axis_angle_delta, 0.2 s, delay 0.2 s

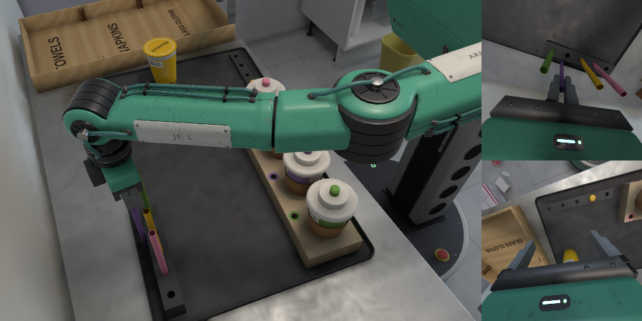R 447 -395 955, 0 0 -100, 6 100 0, 109. L 807 105 921, 0 1 -100, -14 99 1, 9. Camera 764 569 1516, -23 -61 -76, -94 35 -1

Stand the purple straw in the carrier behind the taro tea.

right position: 0.0 0.0 0.0
left position: -0.1 0.0 3.9; rotation: -0.15 -0.55 0.82 0.3; gripper: 0.9
